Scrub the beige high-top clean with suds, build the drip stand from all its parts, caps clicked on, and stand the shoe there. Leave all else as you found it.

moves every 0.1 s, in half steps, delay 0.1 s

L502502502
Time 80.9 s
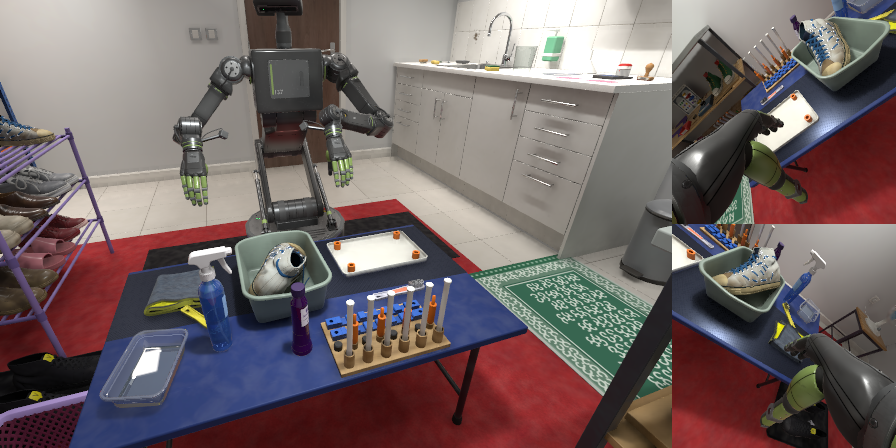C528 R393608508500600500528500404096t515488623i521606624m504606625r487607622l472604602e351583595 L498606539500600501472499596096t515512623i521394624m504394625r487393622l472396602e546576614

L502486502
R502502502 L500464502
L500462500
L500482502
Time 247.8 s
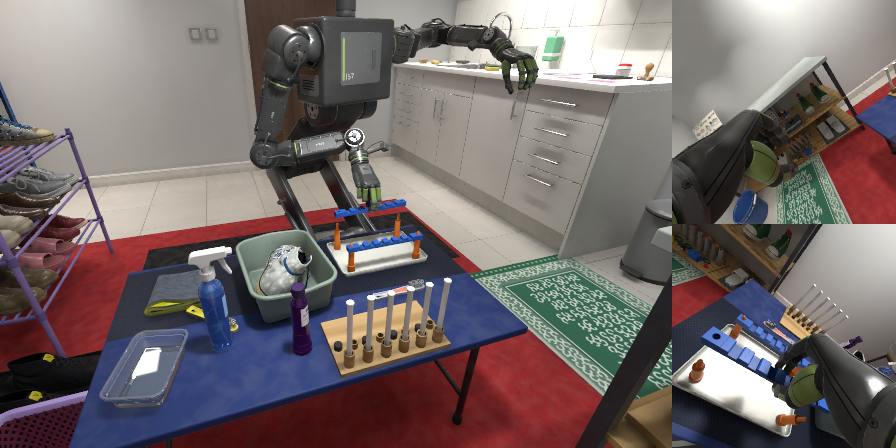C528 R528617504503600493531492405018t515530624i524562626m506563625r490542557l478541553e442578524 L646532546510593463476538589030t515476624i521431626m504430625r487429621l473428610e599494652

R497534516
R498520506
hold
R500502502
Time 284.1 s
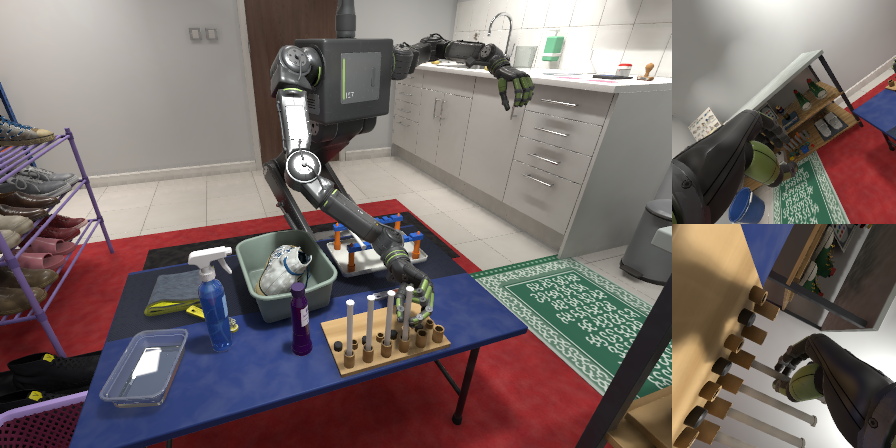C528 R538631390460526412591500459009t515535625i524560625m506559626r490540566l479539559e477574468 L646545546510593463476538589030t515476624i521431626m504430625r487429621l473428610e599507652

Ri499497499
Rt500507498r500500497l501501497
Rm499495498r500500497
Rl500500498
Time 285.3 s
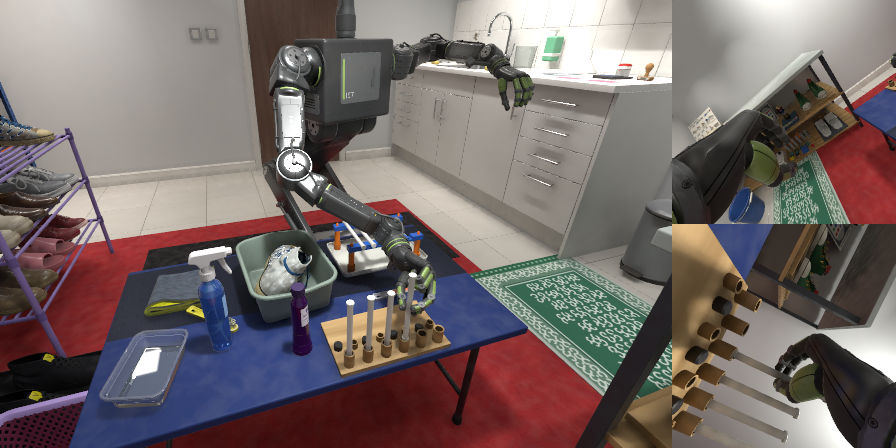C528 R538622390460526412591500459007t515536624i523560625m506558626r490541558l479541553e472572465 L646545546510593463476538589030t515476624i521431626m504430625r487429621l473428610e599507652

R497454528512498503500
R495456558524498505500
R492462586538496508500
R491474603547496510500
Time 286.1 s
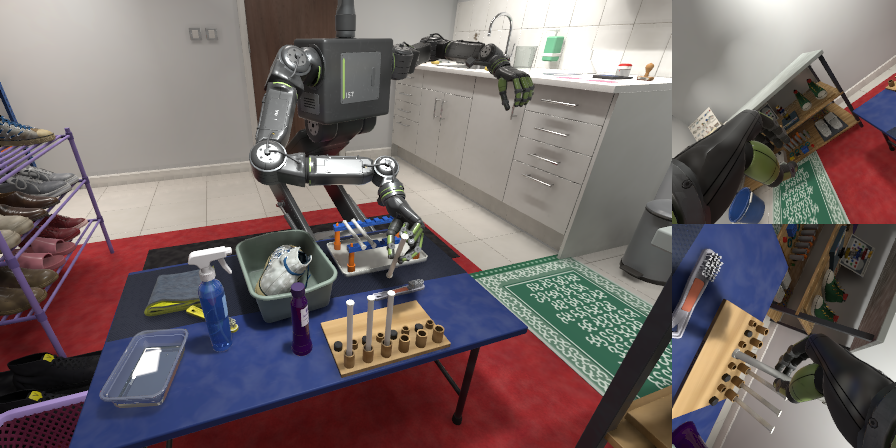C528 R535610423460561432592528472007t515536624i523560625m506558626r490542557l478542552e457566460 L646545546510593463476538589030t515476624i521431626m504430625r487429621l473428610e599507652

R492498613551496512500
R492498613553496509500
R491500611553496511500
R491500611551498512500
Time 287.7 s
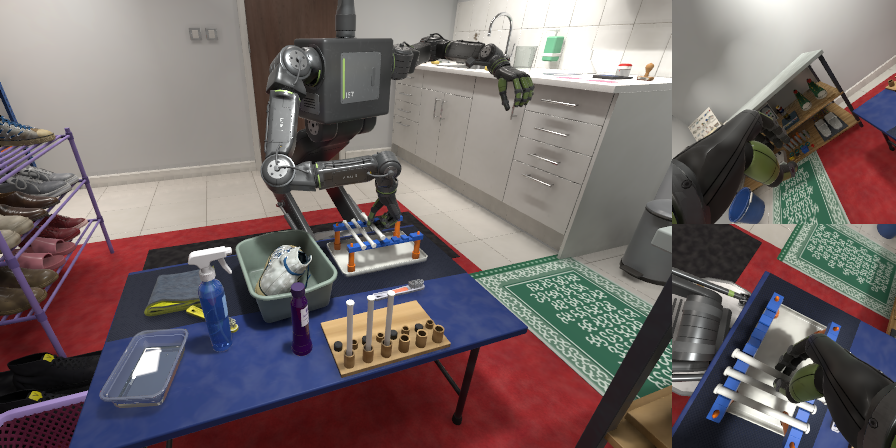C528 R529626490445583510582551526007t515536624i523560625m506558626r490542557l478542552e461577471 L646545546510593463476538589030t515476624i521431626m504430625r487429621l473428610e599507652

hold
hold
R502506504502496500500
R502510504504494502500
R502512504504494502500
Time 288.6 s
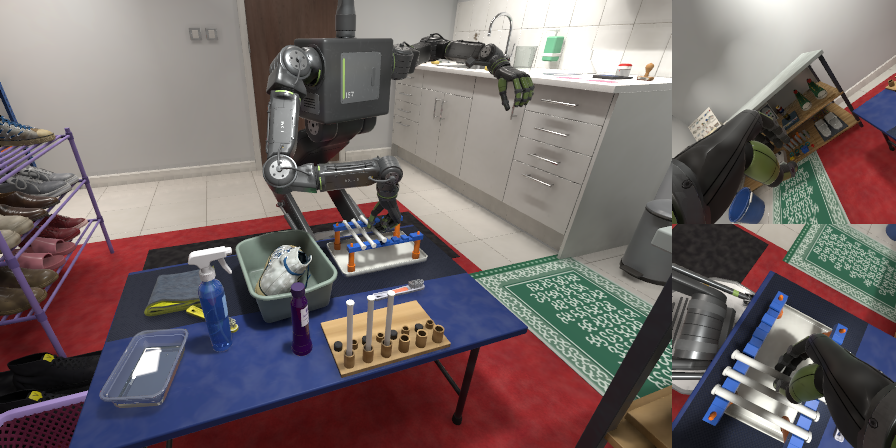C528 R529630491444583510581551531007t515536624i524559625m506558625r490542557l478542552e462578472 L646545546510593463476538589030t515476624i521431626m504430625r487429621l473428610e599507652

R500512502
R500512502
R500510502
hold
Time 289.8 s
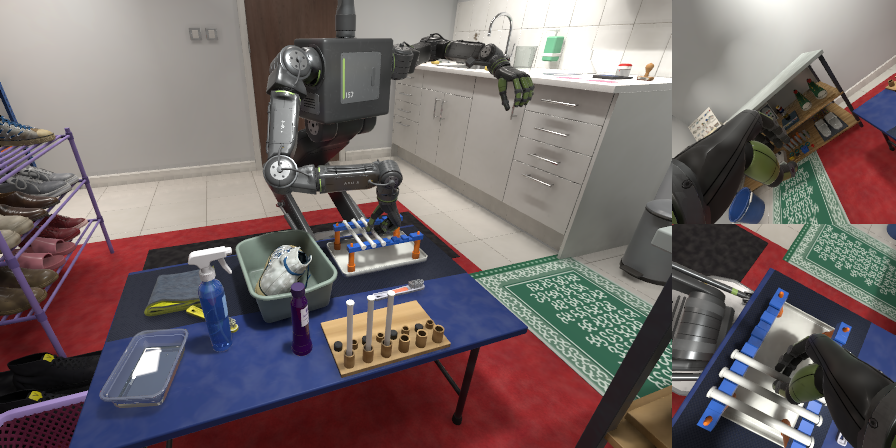C528 R529632491444583510581551531012t515533625i524560625m506559625r490542557l478542552e462579472 L646545546510593463476538589030t515476624i521431626m504430625r487429621l473428610e599507652

Ri500502500m500504500r500499501l500499501
Rt500498500i500501501r500500503l501498503
Ri500501501m500502501r500500504l500499502
R500498502r500499503l501499506
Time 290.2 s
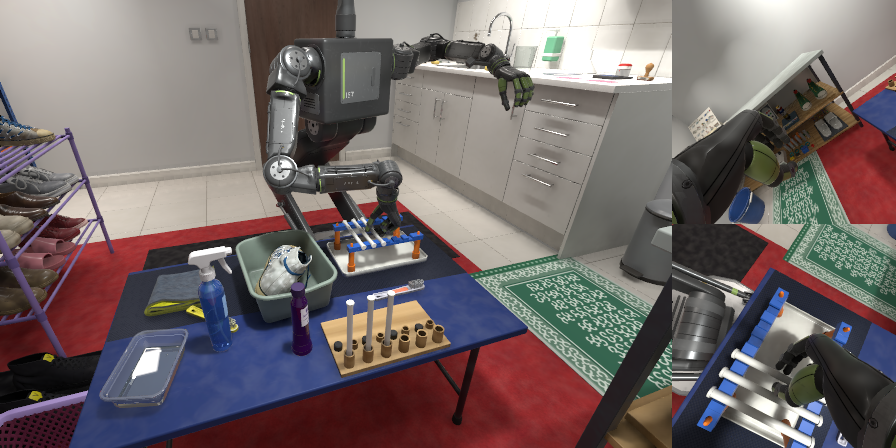C528 R529632491444583510581551531019t515530625i524563625m506563625r490542560l478540554e462579472 L646545546510593463476538589030t515476624i521431626m504430625r487429621l473428610e599507652

R504490500m500501500r500500502
R506482500r500500502
R508478502r500500502
R508472494496500500500r500500502l500500501
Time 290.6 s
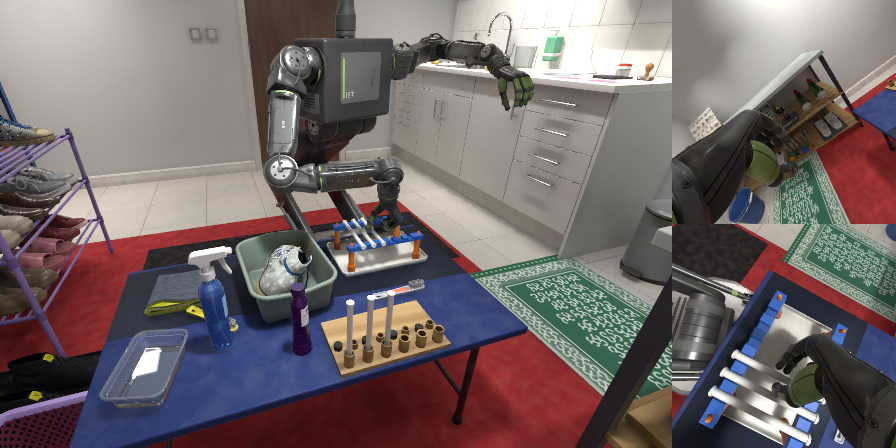C528 R530629491444583510581551531019t515529625i523564626m506564625r490542563l479539559e463578472 L646545546510593463476538589030t515476624i521431626m504430625r487429621l473428610e599507652

R507462476488500497500r500500502
R504452454478502495500
R501442434466504492500r500499501
R500448418457506490500r500499501
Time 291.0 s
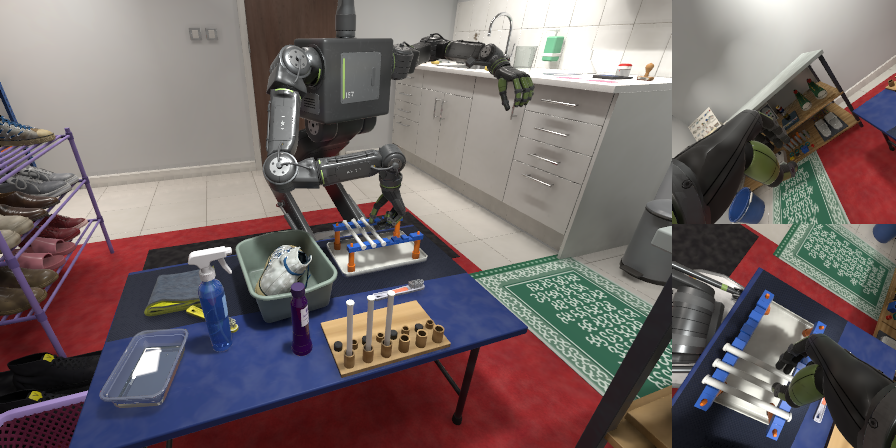C528 R531620483447585500582552524019t515529625i523564626m506564625r490541565l479539559e464575468 L646545546510593463476538589030t515476624i521431626m504430625r487429621l473428610e599507652

R499472406451506490500
R499492400447506491500
R499500398447506489500
R499502398447506489500
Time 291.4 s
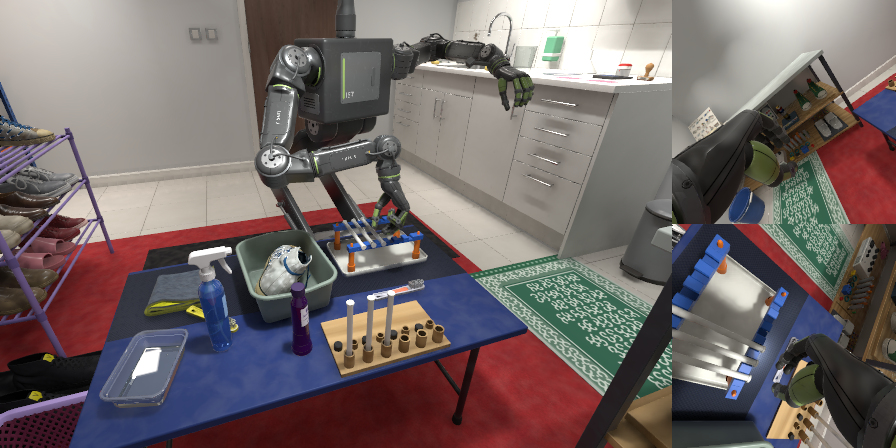C528 R531614460453584471587549501020t515529625i523564626m506564625r490540566l479539559e460569463 L646545546510593463476538589030t515476624i521431626m504430625r487429621l473428610e599507652

R499504398447506489500
R499506400447504489500
R499506398447504487500
R499508398447506487500
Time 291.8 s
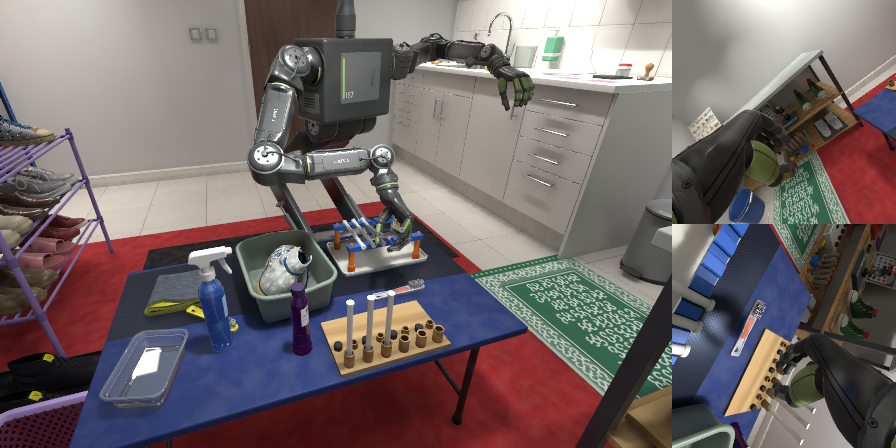C528 R531614437458571443591537480020t515529625i523564626m506564625r490540566l479539559e456567461 L646545546510593463476538589030t515476624i521431626m504430625r487429621l473428610e599507652

R499508398445506489500
R499516400447504489500
R501534402449504488500
R500554410453504490500e533522514
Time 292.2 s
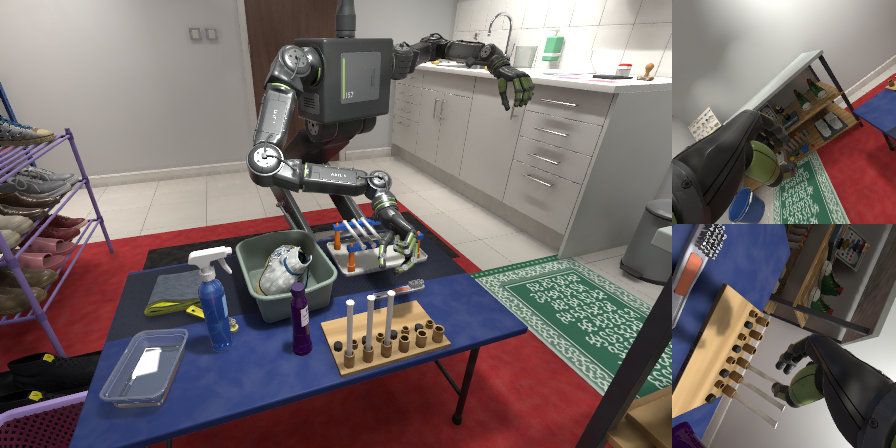C528 R532617410461544420592515463020t515529625i523564626m506564625r490540566l479539559e456570463 L646545546510593463476538589030t515476624i521431626m504430625r487429621l473428610e599507652

R500566424460504492500e549526518
R501564436468502492500e559526519
R500544464480500495500
R500518490
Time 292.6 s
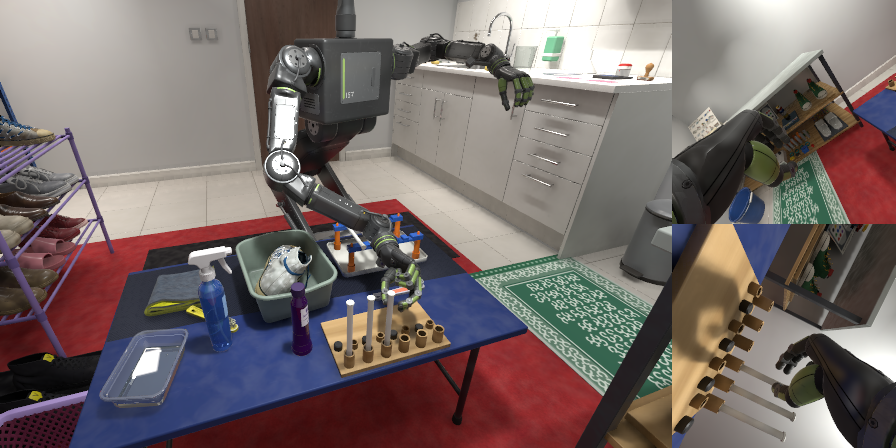C528 R532628396460526412591501459020t515529625i523564626m506564625r490540566l479539559e465574467 L646545546510593463476538589030t515476624i521431626m504430625r487429621l473428610e599507652

hold
hold
hold
hold
R493506486t500498500i500502500m500502500
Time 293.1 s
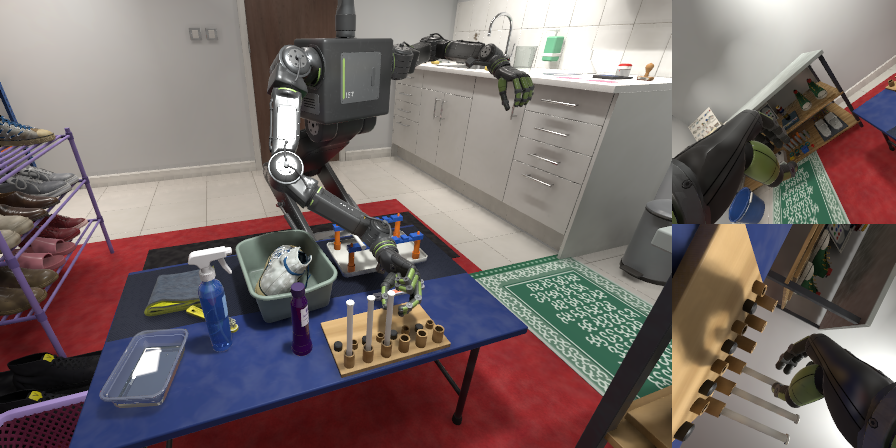C528 R532628396461526412591500459020t515529625i523564626m506564625r490540566l479539559e466575467 L646545546510593463476538589030t515476624i521431626m504430625r487429621l473428610e599507652

R487512473500502500500
R487512471t500499500
R489508477
R491506482
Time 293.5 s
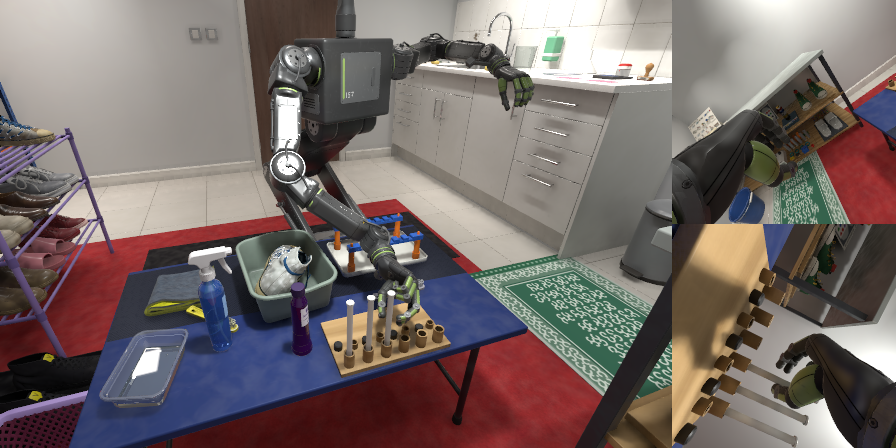C528 R529631390460526412591500459023t515528625i523566626m506566625r490540566l479539559e467574467 L646545546510593463476538589030t515476624i521431626m504430625r487429621l473428610e599507652

R491504486
R496502490
R496502492
R498502496
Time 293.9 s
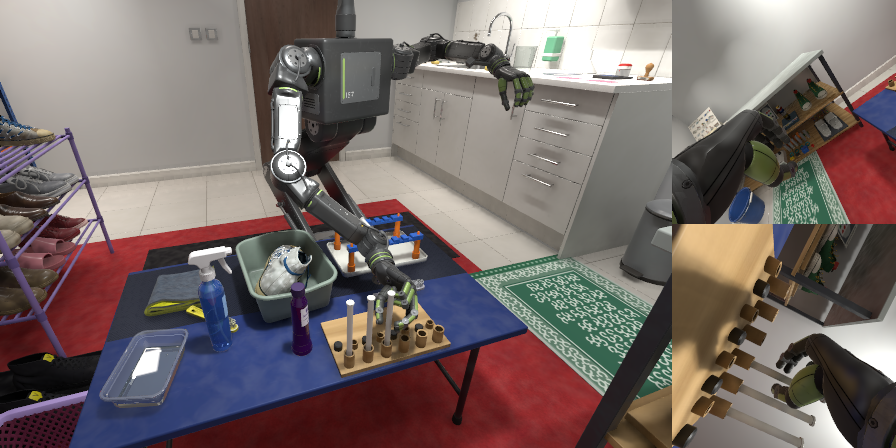C528 R528631387460526412591500459023t515528625i523566626m506566625r490540566l479539559e468574466 L646545546510593463476538589030t515476624i521431626m504430625r487429621l473428610e599507652

hold
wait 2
Rt500506500i500494500m500496500
hold
Rt500506500i500494500m500496500
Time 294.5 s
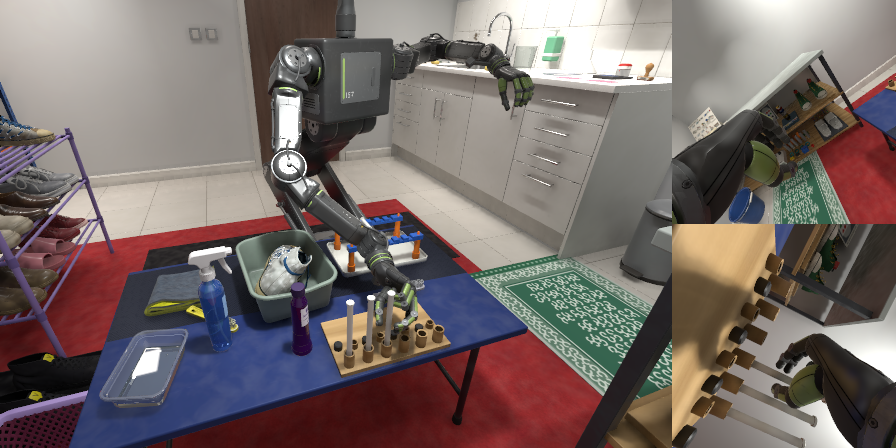C528 R528632387460526412591500459021t515529625i524565626m506565625r490540566l479539559e468574466 L646545546510593463476538589030t515476624i521431626m504430625r487429621l473428610e599507652

Rt500505500i500494500m500495500
Rt500505500i500494500
Rt500500499i500499499m500495500
Rm500495500
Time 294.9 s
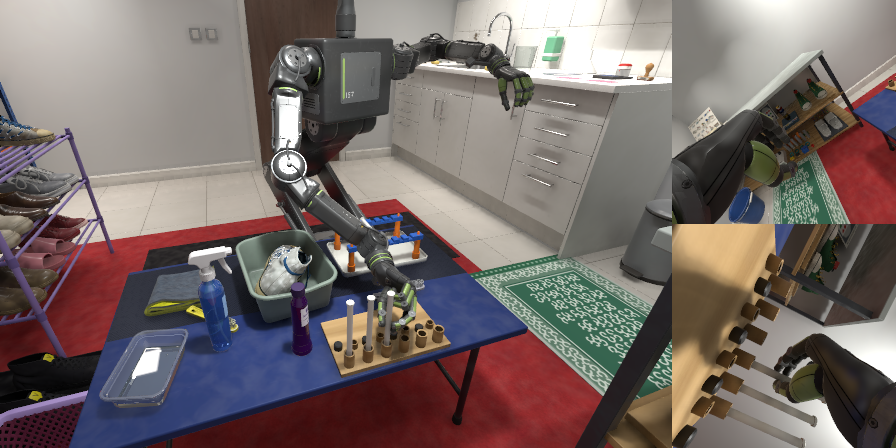C528 R528632387460526412591500459009t515534625i524558626m506559625r490540566l479539559e468574466 L646545546510593463476538589030t515476624i521431626m504430625r487429621l473428610e599507652

Rt501505499i499496499m500500499
Rt501511498i499493499m500500499r500500499l500500499
Rt501512498m500499499r500500497l500500497
Rm500497499l501500497
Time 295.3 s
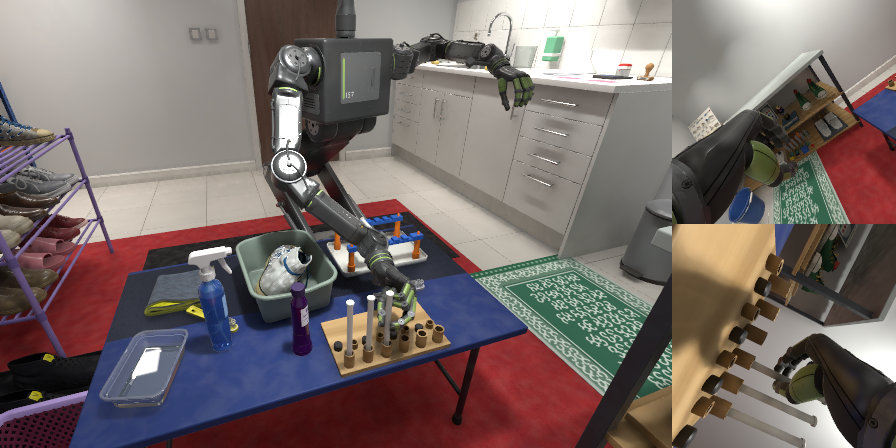C528 R528632387460526412591500459008t515535625i524558626m506559625r490540565l479539559e468574466 L646545546510593463476538589030t515476624i521431626m504430625r487429621l473428610e599507652

Rt501509497r500500497
Ri499492497r500500497l501501498
Rl500500498
Rr500500497l500500498
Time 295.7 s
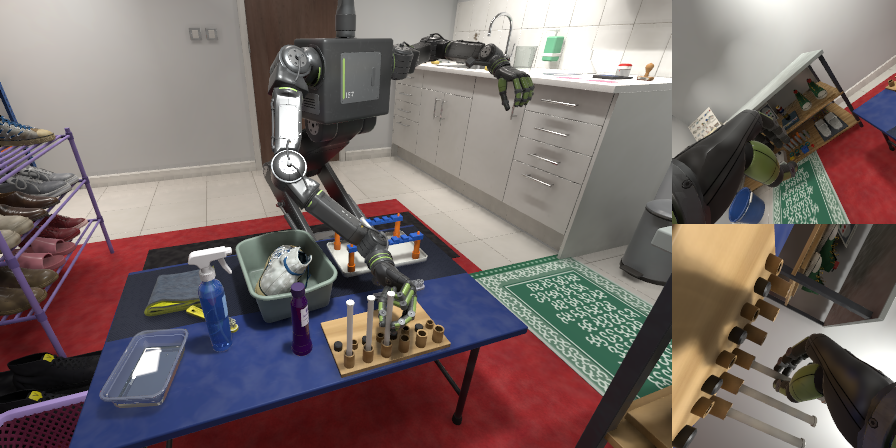C528 R528631387460526412591500459008t515535625i524557626m507558625r490540562l479540556e468574466 L646545546510593463476538589030t515476624i521431626m504430625r487429621l473428610e599507652

R498494502i498493498l500500498
R498484502
R500474502r500501499l500501499
R500466500
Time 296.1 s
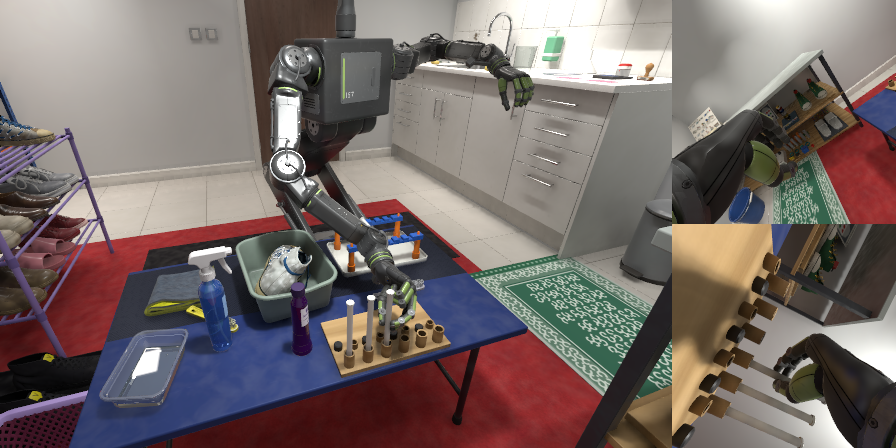C528 R528630387460526412591500459008t515535625i524557626m507558625r490540559l479540553e467573466 L646545546510593463476538589030t515476624i521431626m504430625r487429621l473428610e599507652

R500460500
R500456502r499501499l500501499
R500456510502500500500
R501454520508500502500
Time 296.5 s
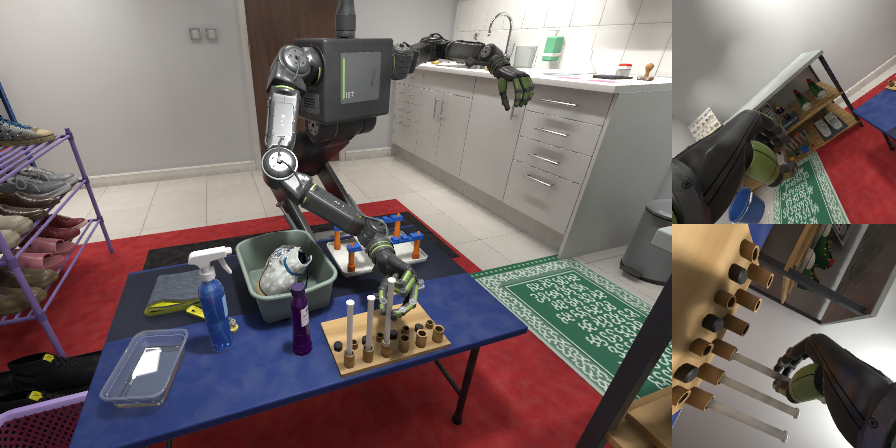C528 R528622387460526412591500459007t515535625i524557626m507558625r490541558l478541553e462571464 L646545546510593463476538589030t515476624i521431626m504430625r487429621l473428610e599507652

R504454546518498505500e467474482
R508456578530496507500e463470480
R509466602542496508500
R510480614549496512500
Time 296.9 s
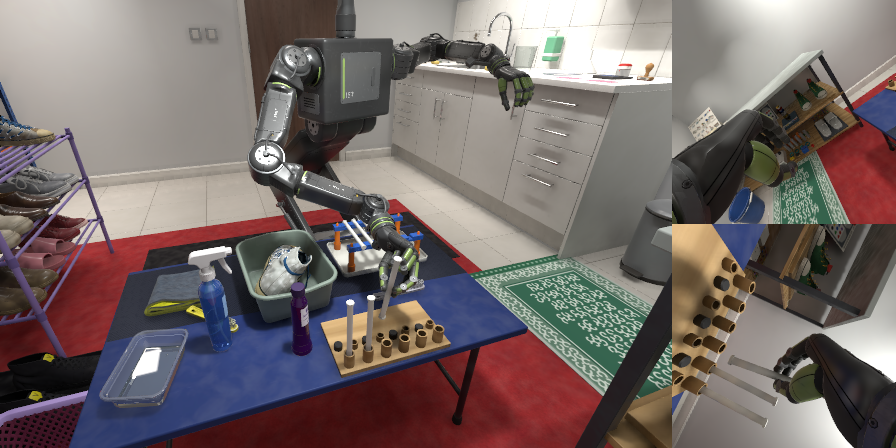C528 R528613396461537416592508461007t514535625i524556626m507559625r490542558l478542552e455566460 L646545546510593463476538589030t515476624i521431626m504430625r487429621l473428610e599507652

R512492618549494512500
R514496617549496512500
R512498618551496512500
R514498617551496510500
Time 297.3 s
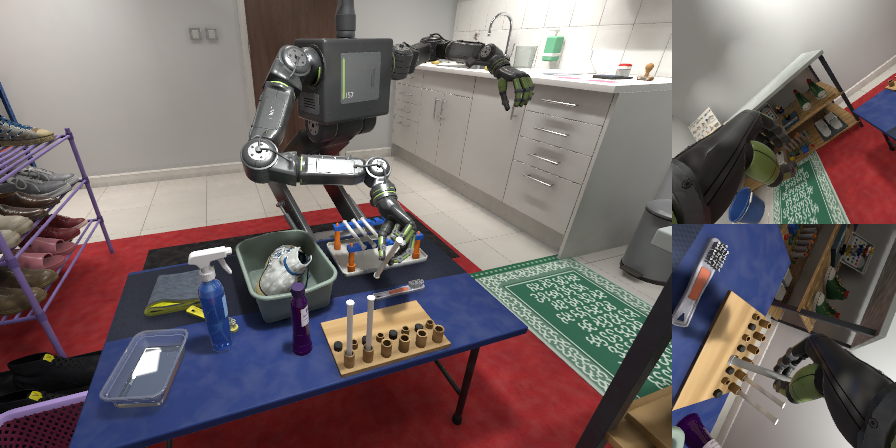C528 R530610421460561432592528471007t514535625i524556626m507559625r490542557l478542552e453564459 L646545546510593463476538589030t515476624i521431626m504430625r487429621l473428610e599507652

R512498616551496510500e526502497
R514498615551496512500
R514500615551496512500
R514500615551496512500
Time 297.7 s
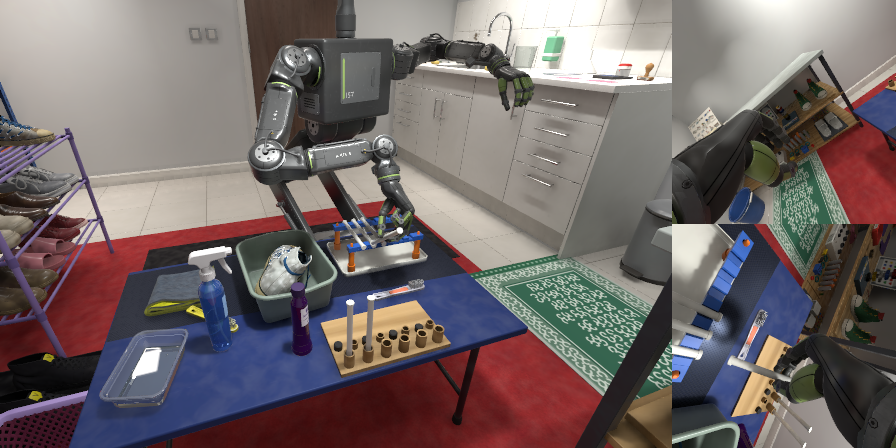C528 R533610450456580460589544491007t514535625i524556626m507559625r490542557l478542552e460567460 L646545546510593463476538589030t515476624i521431626m504430625r487429621l473428610e599507652

R514502615551498512500t503509498
R514504615551498512500
R511520608547496510500
R511546592540496508500
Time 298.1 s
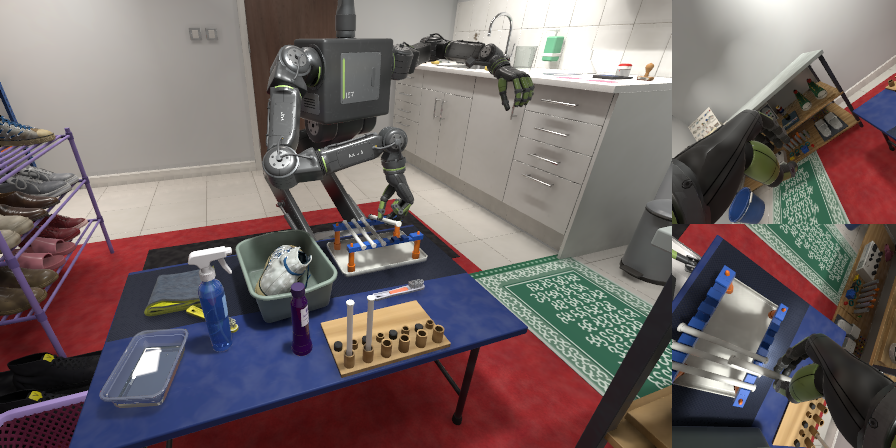C528 R535611476450586489585551512007t515535625i524556626m507558625r490542557l478542552e467572465 L646545546510593463476538589030t515476624i521431626m504430625r487429621l473428610e599507652

R508560574532498506500
R505554558524498505500
R504544540516500503500
R503538522508500502500
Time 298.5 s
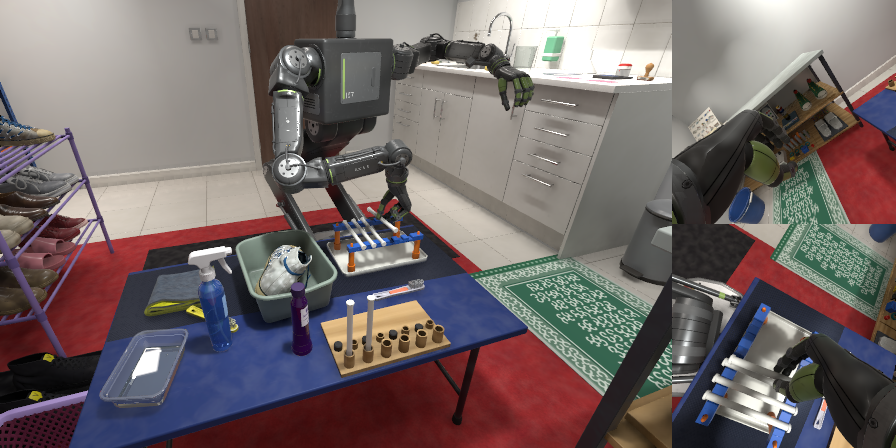C528 R536621490446584506582551525007t515535625i524556626m507559625r490542557l478542552e469577470 L646545546510593463476538589030t515476624i521431626m504430625r487429621l473428610e599507652

R500528508
hold
hold
hold
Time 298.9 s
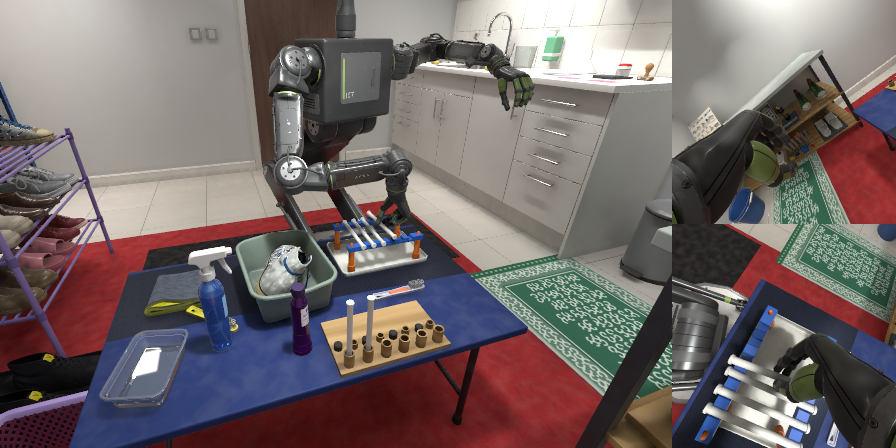C528 R536626493445583509582551527007t515535625i524556626m507558625r490542557l478542552e469579472 L646545546510593463476538589030t515476624i521431626m504430625r487429621l473428610e599507652

R502502502500502500500
R502506502500506500500
R504508504498508498500
R504508502496510498500
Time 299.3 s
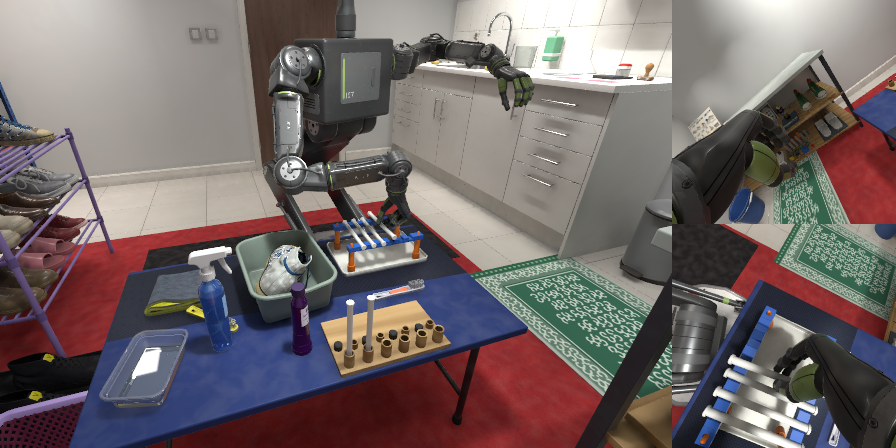C528 R537627493446584511583551523007t515535625i524556626m507558625r490542557l478542552e469579473 L646545546510593463476538589030t515476624i521431626m504430625r487429621l473428610e599507652

R502510502
R500512504
R500512504
R500512502
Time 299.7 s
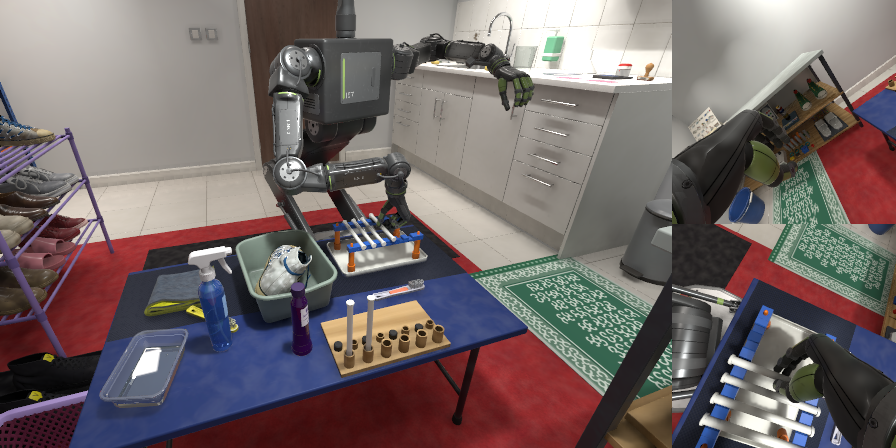C528 R537629493447584511584551521007t515535625i524556626m507558625r490542557l478542552e469580474 L646545546510593463476538589030t515476624i521431626m504430625r487429621l473428610e599507652

R500512500
R500512502
R500510502500502500500
R500508502
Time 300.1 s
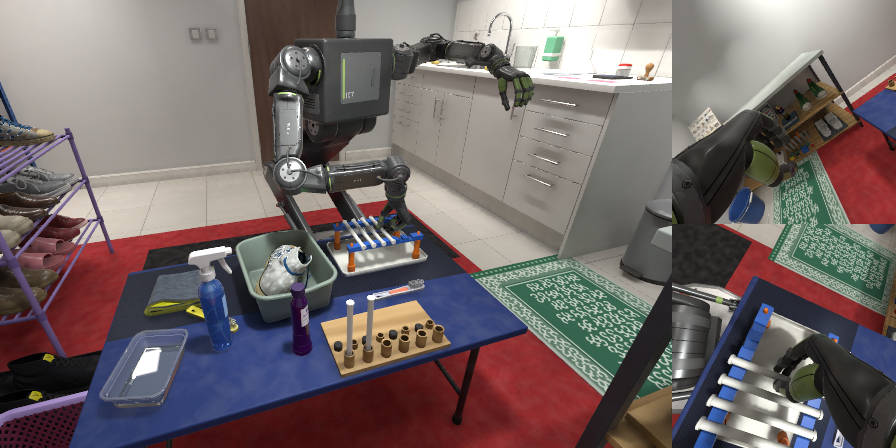C528 R537631493447584511584551521007t515535625i524556626m507558625r490542557l478542552e468580474 L646545546510593463476538589030t515476624i521431626m504430625r487429621l473428610e599507652

hold
R500500502
hold
hold
hold
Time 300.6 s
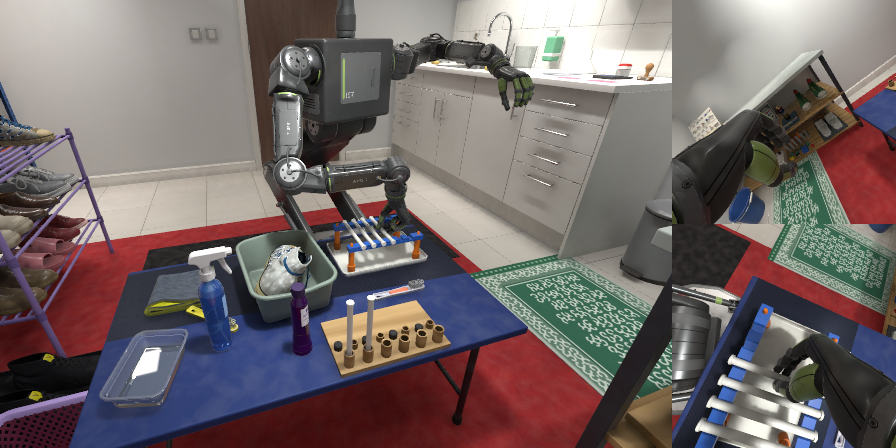C528 R537631493447584512584551520007t515534625i524556626m507558625r490542557l478542552e468580474 L646545546510593463476538589030t515476624i521431626m504430625r487429621l473428610e599507652

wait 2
Rt502507498i499495498m500499499
Rt501502500i500498500m500499500
Rt500499500i500501500m500501500
Rt500497500i500503500m500503500
Rt500495500i500505500m500505500
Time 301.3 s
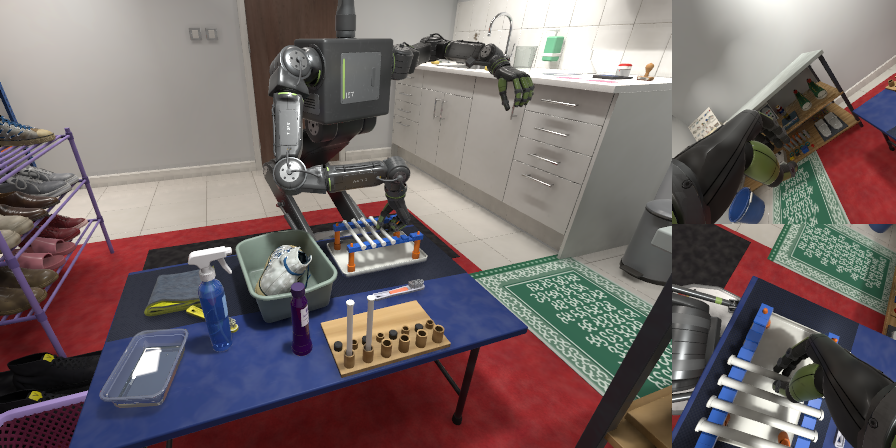C528 R537631493447584512584551520010t515533625i524557626m507559625r490542557l478542552e468580474 L646545546510593463476538589030t515476624i521431626m504430625r487429621l473428610e599507652

Rt500494499i499509499m500506500r500500503l500499502
Rt500497499i499506499m500503500r500500504l501497503
Rt500500499i500503499r500499503l500499503
Rr500500502l500500502
